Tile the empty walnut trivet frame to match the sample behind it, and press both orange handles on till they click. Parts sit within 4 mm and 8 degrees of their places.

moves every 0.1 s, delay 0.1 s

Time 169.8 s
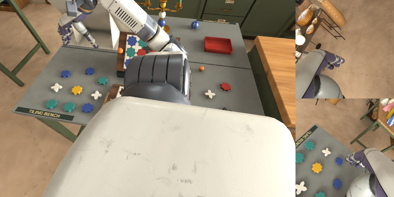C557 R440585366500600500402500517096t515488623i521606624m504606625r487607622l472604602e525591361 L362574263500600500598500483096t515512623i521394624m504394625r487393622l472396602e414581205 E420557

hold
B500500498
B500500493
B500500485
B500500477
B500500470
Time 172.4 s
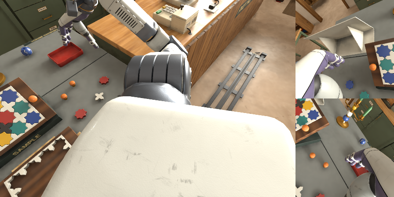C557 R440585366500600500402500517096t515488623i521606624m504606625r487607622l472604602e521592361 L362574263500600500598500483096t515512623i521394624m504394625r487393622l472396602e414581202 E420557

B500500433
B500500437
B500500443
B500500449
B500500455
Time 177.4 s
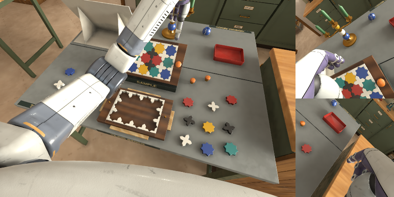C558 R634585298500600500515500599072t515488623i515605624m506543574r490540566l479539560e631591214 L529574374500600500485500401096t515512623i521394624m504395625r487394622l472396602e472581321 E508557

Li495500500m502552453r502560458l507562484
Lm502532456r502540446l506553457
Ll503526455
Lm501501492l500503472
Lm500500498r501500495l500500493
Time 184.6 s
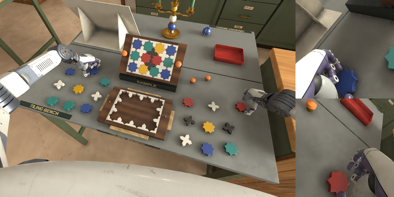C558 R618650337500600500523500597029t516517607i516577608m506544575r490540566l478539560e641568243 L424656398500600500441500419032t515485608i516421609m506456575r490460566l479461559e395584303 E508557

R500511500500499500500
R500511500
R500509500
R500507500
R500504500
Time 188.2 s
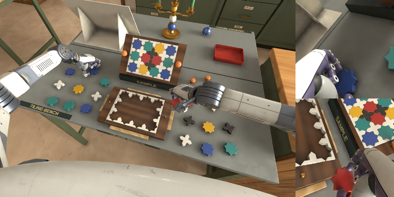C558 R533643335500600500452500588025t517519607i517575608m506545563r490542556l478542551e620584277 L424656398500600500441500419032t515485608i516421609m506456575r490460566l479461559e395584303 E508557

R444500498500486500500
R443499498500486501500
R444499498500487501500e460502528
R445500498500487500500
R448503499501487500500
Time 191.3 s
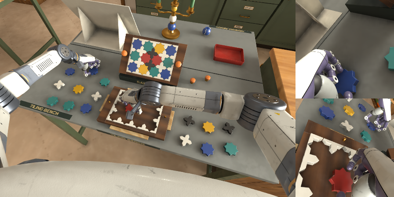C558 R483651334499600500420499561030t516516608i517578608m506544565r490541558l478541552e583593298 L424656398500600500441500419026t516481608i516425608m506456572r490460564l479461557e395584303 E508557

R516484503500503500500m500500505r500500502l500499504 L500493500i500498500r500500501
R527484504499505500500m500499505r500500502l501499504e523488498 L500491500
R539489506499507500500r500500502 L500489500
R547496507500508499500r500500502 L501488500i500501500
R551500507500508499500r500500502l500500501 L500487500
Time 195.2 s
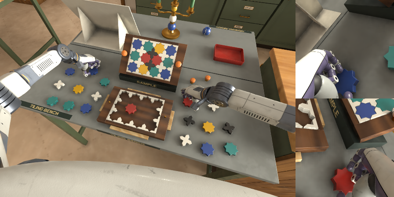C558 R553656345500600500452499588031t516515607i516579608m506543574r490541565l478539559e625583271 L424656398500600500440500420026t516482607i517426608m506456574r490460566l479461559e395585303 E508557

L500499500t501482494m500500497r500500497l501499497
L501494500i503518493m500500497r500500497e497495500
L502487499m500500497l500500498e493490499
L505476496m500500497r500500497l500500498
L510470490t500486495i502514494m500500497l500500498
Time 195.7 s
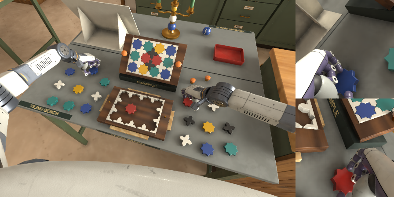C558 R554656345500600500452500588031t516515607i516579608m506543574r490541565l478539559e625583271 L424655398500600500440500420025t517481608i516426608m506456569r490460561l479460555e394583303 E508557

R500500499 L520474481500501500500t499492497i501510497m500500497r500499497l500499498
L530483473500502500500t500490496i502511496m500500497l500499498
L536493467t500488496i502513495m500500497r500499498
L537497466500502499500t500486496i502514495m500499498r500499498l500499499
L537500466t501485495i503516494l500499499
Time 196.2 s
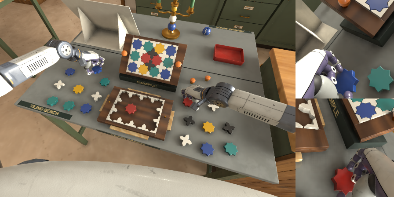C558 R553656345500600500452499588031t516515607i516579608m506543574r490541565l478539559e625583271 L436643387499600500439500421026t516481607i517425608m506456564r490459558l478459552e385577297 E508557

L538501465499502500500t501483494i503517493r499499499
L538500465499502500500t501482494i503518492r499498499
L537499466e499501498
L538500466500502500500
L537500467500502500500
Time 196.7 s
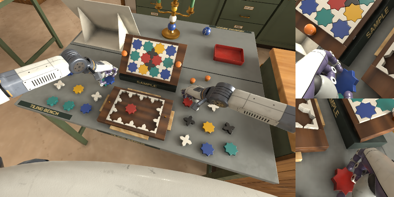C558 R554656345500600500452500588031t516515607i516579608m506543574r490541565l478539559e625583271 L456643368500600500437500423026t517481607i516426608m506455563r490457556l478458551e383577294 E508557

L534504469
L529507473499501499500
L520511481t501484494i503516493
L512513489500501500500t500486495i502515494
L505509496t500491497i502510497m500499499
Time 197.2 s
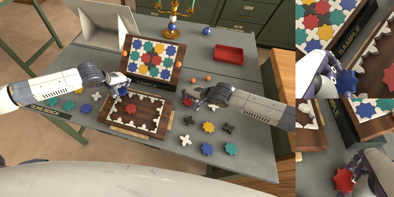C558 R553656345500600500452499588031t516515607i516579608m506543574r490541565l478539559e625583271 L472646354500600500435500424026t517481607i516425608m506455563r490457556l478458551e385583294 E508557

Lt500492497i502509497
Lt500491497i502510497
Lt500489497i502512496
Lt500486496i502514495m500501501
L499500500t500484495i502516494
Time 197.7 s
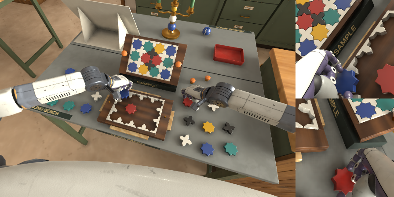C558 R553656345500600500452499588031t516515607i516579608m506543574r490541565l478539559e625583271 L473648353500600500434500425027t516481607i517426608m506454562r490457556l478458551e386584294 E508557

L498501499500499500500t501485495i502515494
L499503499t500490497i501510497m500500499
L500505500t500492497i501509497
L500507500t500490496i502511496
L500507500t501488496i502512495
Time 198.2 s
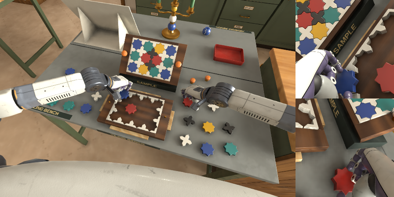C558 R554656345500600500452499588031t516515607i516579608m506543574r490541565l478539559e625583271 L473649353500600500435500424026t516481607i516426608m506455562r490457556l478458551e386585293 E508557

Lt501486496i503514495m500500501
Lt501485495i503516494
Lt501483494i503518492
Lt501482494
Rt500504499i500495499 Lt501486496i502514495
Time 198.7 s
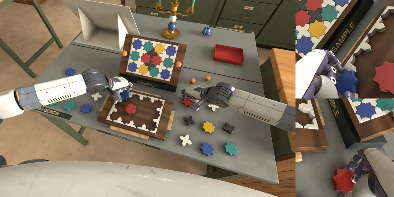C558 R553656345500600500452500588031t516515607i516579608m506543574r490541565l478539559e625583271 L473651353500600500435500424026t516481607i517425608m506455563r490457556l478458551e387586293 E508557

Rt501505499 Lt500495499i501505499
Lt500501500i501499500
Rt501505500i501495500 Lt499503500i500497500
Rt500502499i500497499
Rt500509498i501491497m500500497r500500498l501501498 Lt500501500m500501503r500502502l500501502
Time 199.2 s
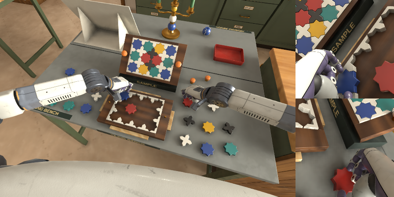C558 R553656345500600500452499588026t516519607i516575608m506543574r490541565l478539559e625583271 L473651353500600500435500424027t516482607i517425608m506455563r490457556l478458551e387586293 E508557

Rt501516495i503485494r500500497 Lm500501506r500501504l500501503
Rt501518495i503483493m500500497l501500497 Lt500500499r500502507l501502506
R500499500t501519494m500500497r500500497l501500498 L500499500i499500499m500500506l501501504
R499494500t501518494m500500497r500500497l500500498 L498494500m500500506r500500504l500500503
R498486500i503482493m500500497l500500498 L494488501r500500502l500500502
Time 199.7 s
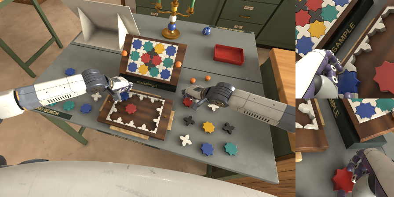C558 R554656345500600500452500588025t517519607i517574608m506543571r490541563l479539557e625583271 L473651353500600500435500424029t516483607i517423608m506456568r490459561l478460555e387586293 E508557

R493476498500499500500m500500497r500500497l500500498e503488505 L483484504m500500503r500500502
R485470496500497500500t500514495i502486495m500500497l500501498 L471484506r500500502
R471475493500493500500t500509497i501491497m500500497r500501497l500501498 L458489509r500500502l501500501
R457484489499491500500t500508497m500500497l500501498 L450496510
R450493487499490500500r500501498l500501498 L446500512r500501501
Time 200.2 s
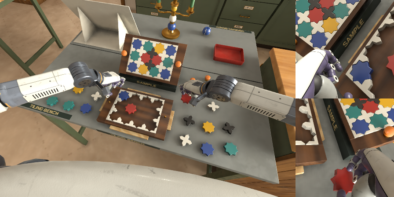C558 R547645343499600501448499585025t516519607i516575608m506543566r490541558l478540553e625579274 L461644355500600500435500424029t516483607i516423607m506456574r490459565l478460558e380578289 E508557

R449497487500489500500t500510497i501490497m500501498r500501498 L446501512500501500500l500501501
R449500486500489500500t500512496i502488496l500501499e473509524 L447500512
R449500487500489500500t500514496i502486495m500502499r499501499e472508524 L447500511
R448499487500489500500t501515495i503484494e469508524 L447500511
R449501487500489500500t501517494i503483493e468509522 L448501511
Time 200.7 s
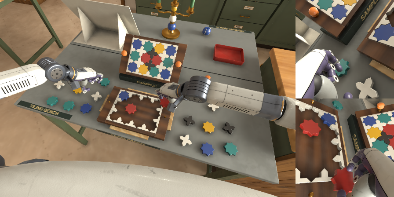C558 R520643337500600500432500574026t516519607i516575608m506545563r490542556l478542551e612584286 L433644361500600500434500425029t516483607i516423607m506456574r490460566l478461559e372568281 E508557

R453503488500490500500t501518494i503482493r500501500e468509519 L452506510
R460507489500492500500e471509514 L460513508500501500500
R473511492500494500500 L475517505
R485513496 L488516503
R493508499 L496511501
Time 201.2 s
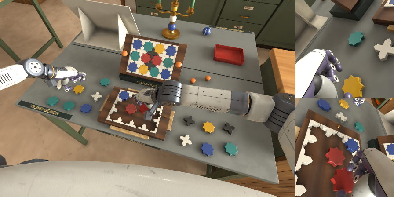C558 R499645331500600500422501562026t516519607i516575608m506546563r490543556l478542551e598588294 L412648365500600500434500425029t516483607i516423607m506456574r490460566l478461559e371567278 E508557

R498503499500499501500
R500500499
R501500499500500500500
hold
hold
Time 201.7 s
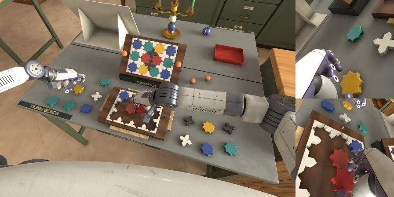C558 R497648330500600500420500560026t516519607i516575608m506546563r490543556l478542551e596590294 L410652366500600500434500425029t516483607i516423607m506456574r490460566l478461559e371569279 E508557

R500500501 L501502499t500502501i500498501
L501505498
R500502500 L501508499i500499501
R500505500 L501510500
R500507500 L500509500
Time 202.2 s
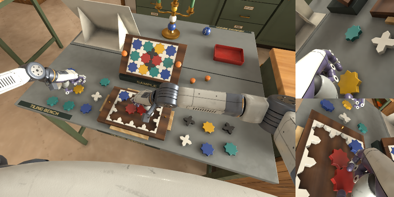C558 R497649330500600500421500561026t516519607i516575608m506546563r490543556l478542551e596590294 L410654365500600500434500425032t516485607i516421608m506456574r490460566l478461559e371570279 E508557

R500506500 L500507500
R500504500 L500504500
hold
hold
hold
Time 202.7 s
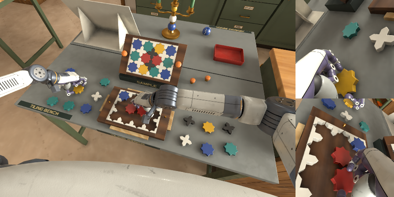C558 R497651330500600500421500561026t516519607i516575608m506546563r490543556l478542551e595591294 L410657366500600500434500425032t516485608i516421608m506456574r490460566l478461559e372571279 E508557

Rt500509497i501490497 Lt501495499i501505499
Rt499500500i500499500
Rt499498501i500502500 Li500504499
Rt499498501i500503500 Li500502500
Rt501498500m500500501 Lt500494498i501506498m500500499r500500499l501499499
Rt501499499m500499505r500500503l500500503 Lt500488497i502512496m500500497r500500497l501499497
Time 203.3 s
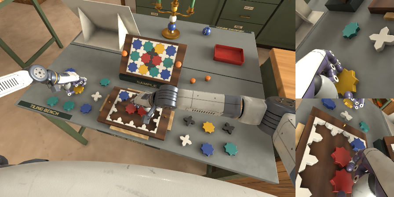C558 R497651330500600500421500561029t515518608i516577608m506546563r490543556l478542551e595591294 L410657366500600500434500425026t517481607i516425608m506456574r490460566l478461559e372571279 E508557

Rm500499506r500497506l501498505 Lt501482495i503517493
Rm500500506r500498504l501497504 Lm500500497r500500497
R501497500m500500506r500498506l501498504 L500497500i503518493m500500497r500500497l500500498
R502491499m500499505r500499505l500500503 L501491500t501482494m500500497l500500498
R509486498500502500500m500499504 L504481498500501500500m500500497r500500497l500500498
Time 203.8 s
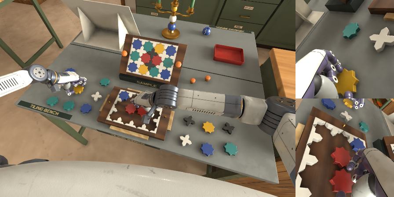C558 R497650330500600500421500561029t517517607i516578608m506545571r490540562l479539557e596591294 L410656365500600500434500425026t517481608i517426608m506456569r490460562l479460556e372571279 E508557

R520484495500504500500l500500502 L509471494500503500500m500500497r500500497l501499498
R532487492500506500500 L519471487500506500500
R541493490500507500500 L532479479500510500500m500500497r500499497l500499498
R546499488500508500500e537492474 L541489474500513500500t500486495i502514495m500500497l500500498
R546500488500508500500 L543495472500514500500t500491497i501509497r500499498l500500498
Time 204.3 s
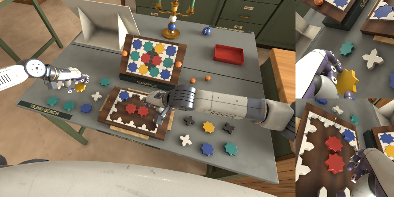C558 R509644327500600500426500567029t517517607i516578608m506544574r490540566l478539559e607588288 L418645360500600500427500431025t517481608i516426608m506456566r490460559l479459553e369565276 E508557

R546500489500509500500 L544499471499515500500t500492497m500499498r500499498l500499498e501500503
R546500488499509499500 L544501471499515500500l500499499e502502505
R547500488499508499500 L545500471500514499500t500490497i502510497r500498499e504505507
R547500489500508500500 L545500471500514499500t500488496i502512496
R547501488500509500500 L545500471500515500500t500486496i502514495
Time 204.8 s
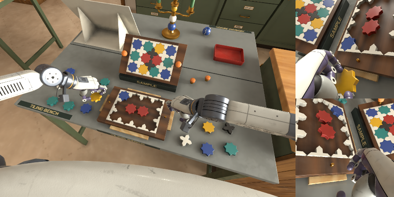C558 R536644320500600500438500578029t517517607i516578608m506544574r490540566l478539559e625583271 L444643343500600500411500454026t517481607i516426608m506455563r490458556l478458551e370566277 E508557

R547501488500509500500 L545500470499515500500t500484495i502515494
R547500488500508500500 L544500470499515500500t501483494i503517493
R546500488500508500500 L544500471500514499500t501482494i503518493
R544504489499508499500 L543502472500514499500
R538511491499507499500 L538505475499512500500
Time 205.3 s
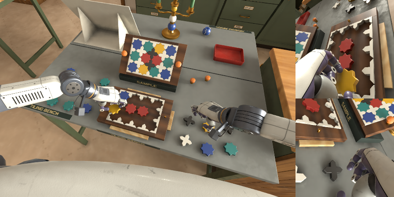C558 R559644315500600500450500587029t517517607i516578608m506544574r490540566l478539559e638573249 L465643329500600500403500477026t517481607i516425608m506455563r490457556l478458551e375573284 E508557

R528516494500505500500 L529508481499510500500e514514515
R516517496500503500500 L518512488500506500500e510510510
R507513498 L509511494500503499500
R501506499 L503506498
hold
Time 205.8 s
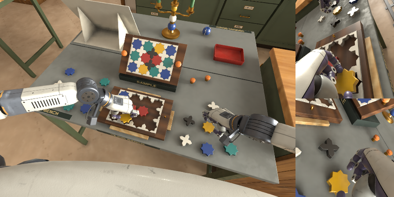C558 R571651311500600500457500590029t517517607i516578608m506544574r490540566l478539559e640570241 L478648320500600500400500492026t516481607i516425608m506455563r490457556l478458551e381580290 E508557

L500500500500500500500
hold
R500502501t499498500i499501500
R501504501 L500501501
R501506501 L500502501500501500500
R500509500 L501504500
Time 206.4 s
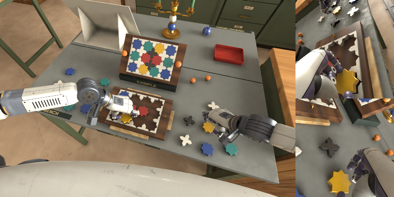C558 R571652312500600500457500590030t516516607i516578608m506544574r490540566l478539559e640571241 L478648321500600500400500493026t516481607i516425608m506455563r490457556l478458551e381580290 E508557

R500510500 L501506500
R500508500e499501504 L500507500
R500505500 L499505500
hold
hold
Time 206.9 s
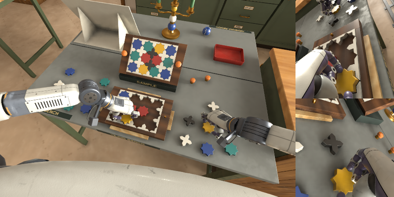C558 R571656312501600500457500590031t516515607i516578608m506544574r490540566l478539559e640572242 L478651321500600499400500494026t516481607i516425608m506455563r490457556l478458551e382581290 E508557

R500500500
hold
Rt501505499i501495499 Lt500491497i502510497
Lt500501500i500501500
Lt499502501i500498500
Rt500501500i500498500 Lt499502501
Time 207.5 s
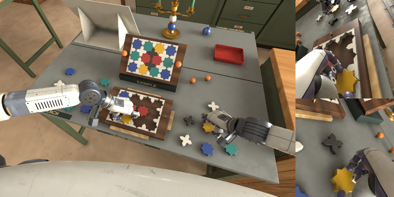C558 R571656312501600500457500590026t516519606i516575607m506544574r490540566l478539559e640572242 L478651321500600500400500493026t516481607i516426608m506455563r490457556l478458551e382581290 E508557

Rt500505499i501494499m500500499r500500499 Lt500502500i499496500m500500501
Rt501512497i502488496m500500497r500500497l501500497 Lm500501505r500503503l500501501
Rt501518495i503483493 Li500499500m500502507r500502506l501502505
Rm500500497r500500497 Lt500500499m500502508r500501505l500502504
R500497500t501518494i503482493m500500497r500500497l501501498 L499497501m500500506r500500503
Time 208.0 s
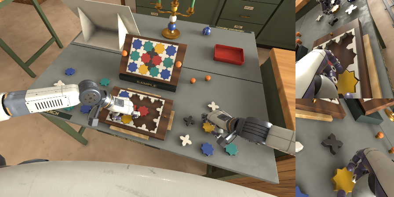C558 R571656312500600500457500590025t517519607i517575608m506544571r490540563l479539557e640572242 L478651321500600500400500493030t516484608i516422608m506457568r490460560l479460554e382581290 E508557

R499492500m500500497l501501498 L498491501500499502500m500499504r500500502l500501505
R497484502m500500497r500500497l500501498 L495485501501499505500m500499503r500500502
R493475503500499500500t500516495i502484494m500500497r500501497l500500498 L490482502503498509500r500500502
R485473507500497500500t500511496i501488496m500500497l500500498 L486483504504497512500r500500502
R474478512500495500500t500508497i501491497m500500497r500501497l500501498 L482486505505496515500r500500502
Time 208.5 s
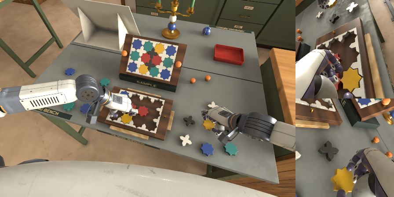C558 R569648313501600500456500590025t517519607i517575608m506544567r490540559l479540554e640570242 L475645322491600502401492491029t516483607i516422608m506456574r490459563l478461559e381578291 E508557

R465485517500493500500m500500497l500501498 L478490506506496517500r500500502
R461493519500492500500m500501498r500501498 L474493508506495516500
R459498520500492500500i502490497m500501498r500501499l500501499 L467494510506494515500
R458500519500492500500t500511497i502488496r500502499e479514541 L459495511506493512500
R459500518500492500500t500512496i502487495 L455498512505493507500
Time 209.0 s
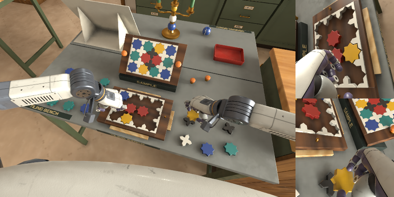C558 R550643322501600500445501583026t517519607i517575608m506545563r490542556l478542551e634576258 L460640326464593510408466479029t516483607i516422608m506456574r490459565l478461559e379574291 E508557

R459500518500492501500t500514495i502485494 L451500512504493500500
R458500518500492501500t500516495i502484494r499501500 L449502513501493494500
R458499519501492500500t501518494i503482492 L449504513499492489500
R459499519501492500500 L452505513499492485500
R459500519500493500500e469503533 L453506513498493484500
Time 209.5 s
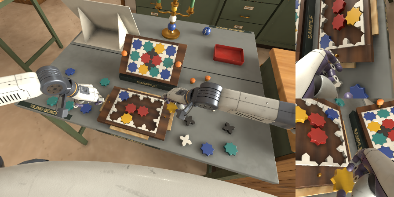C558 R528643332500600500433500574026t517519607i516575608m506545562r490543556l478542551e621582277 L434641333469595508410474466029t516483607i516422608m506456574r490459566l478461559e368562275 E508557

R459500519500493500500 L453506513497492484500
R459500520500492500500t500516494i503484493 L453506513497492484500
R461502518500492500500t500518494i503482493 L455508513498492486500
R464505516501493501500 L459513512498493489500
R473509512501495501500 L470518508499495493500
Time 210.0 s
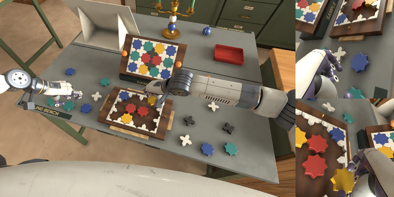C558 R507644341501600499423501564026t517519607i516575608m506545562r490543556l478542551e603583293 L411645339495600501411496454029t516483607i516422608m506456574r490459566l478461559e365554265 E508557

R484512508 L483519504499497497500
R493510504500499500500 L494514501
R498505501t500513496i502486495 L499506500500500500500
Rt500508497i502490497r500500499l500500499 L500501500
Ri502491497
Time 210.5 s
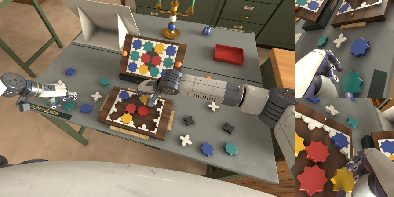C558 R501648344500600500421500561026t516519607i516575608m506545562r490543556l478542551e595586297 L404652341500600500413500451029t516483607i516422608m506456574r490459566l478461559e365557267 E508557

R500500500
Rt500511497i502488496l501500500 L501501499t500502501i500499500
R500501500t500512496i502487495r500500501 L502503498500501500500
R500502500t500514495i502485494 L501506498
R500504500t500516494i502484493 L501509499
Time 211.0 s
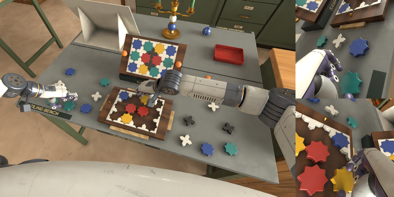C558 R501648344500600500421500561026t516519607i517575608m506545562r490543555l478542550e595586297 L405652341500600500413500451031t516485607i516422608m506456574r490459566l478461559e365557267 E508557

R500506500t501518494i503482492 L500510500
R500507500 L500509500
R500505500t501516494i503483493 L500506500
Rt500515495i502484494
hold
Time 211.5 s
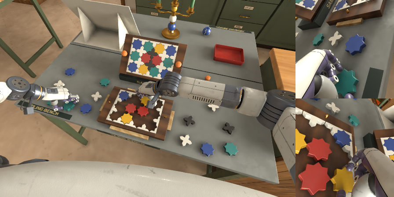C558 R501651344500600500421500561026t517519607i517575608m506545562r490543556l478542550e594587297 L405656340500600500413500451032t516485608i516421608m506456574r490459566l478461559e366559269 E508557

Rt500516494 L500500500
hold
Rt500508497i501491497 Lt500495499i500505500
R500500500t500499500i500499500
Rt500497500i500502500
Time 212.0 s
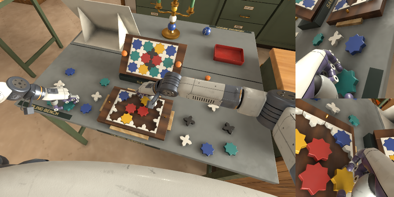C558 R501651344500600500421500561026t516519607i516575608m506545562r490543556l478542550e594587297 L405657340500600500413500451029t516483607i516424608m506456574r490459566l478461559e366559269 E508557

Rt499496500i499504500 Lt500499499i500501499
Lt500494498i501507497m500500499r500500499l501499499
Rt500499500i500501500m500499505r500498503l500498504 Lt501487497i502513495m500500497r500500497l501499497
Rm500499506r500498506l501497504 Lt502482495i503517493
Rm500500506r500499504l500499504 Lm500500497r500500497
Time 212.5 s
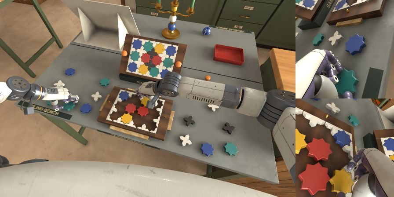C558 R501651344500600500421500561031t516515607i516578608m506545563r490542557l478542551e594587297 L405656340500600500413500451026t516481607i516426607m506456573r490459564l479461558e366559269 E508557

R501497499m500500506r500500502l500499502 L500497500m500500497r500500497l500500498
R502492498i500500499m500500506r500500502l500500502 L501491500t501482494i503518493m500500497l500500498
R507486494500499500500e510490500 L504481499500501500500m500500497r500500497l500500498
R514483488r500500502l501500502e519487496 L510472497m500500497r500500497l500499498
R523486480500498500500r500500502 L522471494500503500500
